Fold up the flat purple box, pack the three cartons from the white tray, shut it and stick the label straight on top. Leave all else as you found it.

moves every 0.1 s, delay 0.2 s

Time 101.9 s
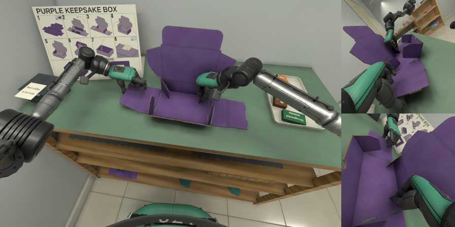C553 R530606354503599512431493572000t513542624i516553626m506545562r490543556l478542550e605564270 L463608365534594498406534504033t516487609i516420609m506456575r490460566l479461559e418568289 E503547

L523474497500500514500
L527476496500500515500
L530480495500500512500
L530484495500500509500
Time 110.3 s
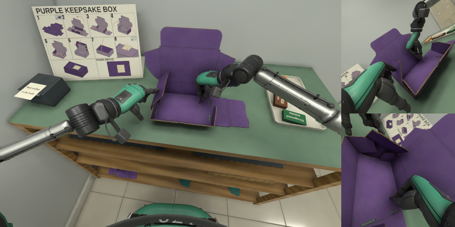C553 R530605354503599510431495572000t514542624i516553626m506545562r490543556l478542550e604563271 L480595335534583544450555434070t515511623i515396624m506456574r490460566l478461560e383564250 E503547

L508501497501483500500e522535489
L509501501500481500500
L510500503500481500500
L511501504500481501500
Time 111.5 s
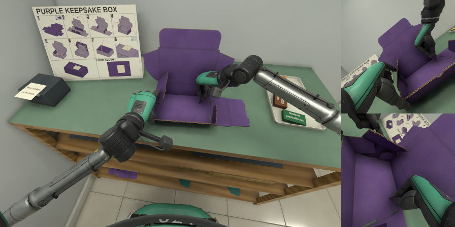C553 R530605354503599510431495572000t514542624i516553626m506545562r490543556l478542550e604563271 L485596333513581557482558421065t515507624i515398625m506456573r490460565l479461559e404590241 E503547

Lt500499500
Li500503501m499500500r500500499
Lm500500501r500500501
R500505500 L501501500499498501500t500494501i501510502l500500501
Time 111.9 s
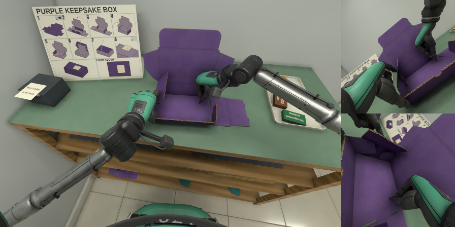C553 R530605354503599510431495572000t514542624i516553626m506545562r490543556l478542550e604563271 L485596333513581557483558420062t515504625i514399625m506456569r490460562l479461556e405590242 E503547

R500508499 L503500500499495501500t500484502i501519503m500500499r499499499l500499499
R500510499 L506500499501490500500t501473501i502529502m500500497r499499498l501499498
R500511500 L508501497503486500500t501476500i502526501r500500497
R500511500 L507501497504488500500t501486500i502517500m500500497r500499497l500499498
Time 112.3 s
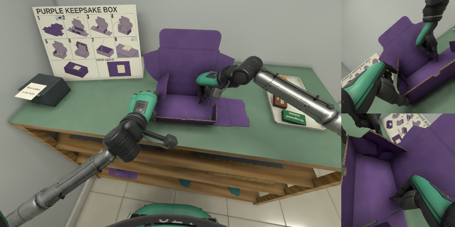C553 R530605354503599510431494572000t513542624i516553626m506545562r490543556l478542550e605563271 L486596333509581557487558420048t514496626i514408627m506456569r490459562l478460556e407592242 E503547

L505501500504494500500t501498499i502508499m500500497l500500498
L502500506500499500500t501498498i502511497m500500497r500499497l500499498
L501499510496502500500t502483496i502518496m500499498r500499498l500499498
L501499512495505500500t502481497i502520497m500499500l500500499
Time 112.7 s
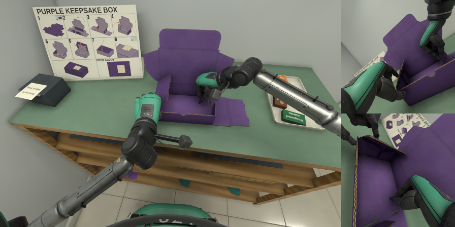C552 R530606354503599511431494572000t513542624i516553626m506545562r490543556l478542550e604564271 L487595333501578563499563422028t514482626i514421627m506456565r490458559l478459553e417597240 E503547

L501500513495507500500t501485498i501515499
R500508500 L501500512496509500500t501490499i501510499m500500502r500500501l501501501
R499506501 L502500510497510500500t502491499m500501503r500501503l501501502
R499503501 L503500507497509500500t503492499i501506499m500501503r500501503l501501503
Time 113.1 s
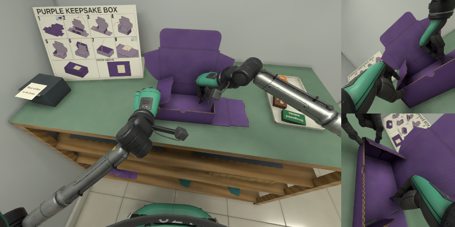C552 R530606354503599511431494572000t513542624i516553626m506545562r490543556l478542550e605564271 L487595337505582557493557418018t513476625i514432626m506455564r490457557l478459552e416596244 E503547

R499501500 L504500505497508501500m500500504r500501503l500501503
R499501500 L503501504498506500500t504492499r500501503
R498501500 L502501502t504493499i501504499m500500503l500500502
L502501501500501500500m500500503r500500502
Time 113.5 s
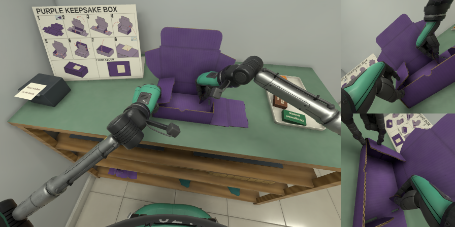C553 R531605354503599510431495572000t513542624i516553626m506545562r490543556l478542550e605563270 L488595338511584553483554418017t512477625i515433626m506456569r490459561l479460555e411593247 E503547

Lr500500502l501500502
Lt503494499
Li501503499m500500501
R497503500 Lt501497500i500501500
R497506499 Lt500501500i500499500m500500499r500500499l500500499
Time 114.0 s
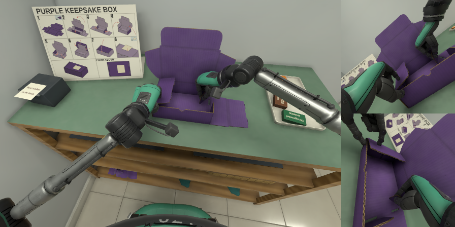C553 R531605354503599510431495572000t513542624i516553626m506545562r490543556l478542550e605563270 L488595339511584553482554418017t512477625i515433626m507456572r490459564l479461558e410593247 E503547

R498507499 Li500499500m500500499
R498508499 L501501503t501502500i500498500
L500501505500501500500t501502500i500498500e496497506
R498508499 L499501506499502500500t501504500i500496500e495497507
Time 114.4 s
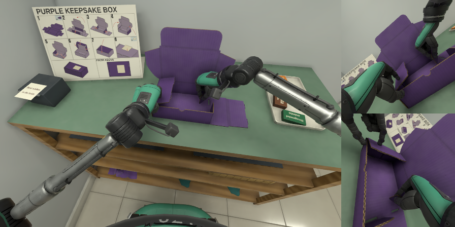C553 R531605354503599510431494572000t513542624i516553626m506545562r490543556l478542550e604564270 L488595339511584553482554418019t512478625i514432626m507457571r490459563l479461557e410593247 E503547

L498502508t502507499i501491500m500500501r500500501l500500501e497497506
L498501510499501500500t503511499i501485500m500500502r500500502l500500502
R498507499 L498501510499502500500t503516498i501480498m500500502
R498505499 L498502509t502519498i501477497m500500502r500500502
